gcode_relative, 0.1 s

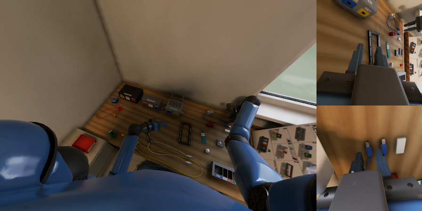R 580 -491 61, 0 0 -100, -99 12 0, 29. L 432 25 125, 54 -66 -52, -26 -72 64, 27. Base. Camera 103 11 787, 58 9 -81, 15 -99 0

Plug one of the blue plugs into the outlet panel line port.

G4 P0
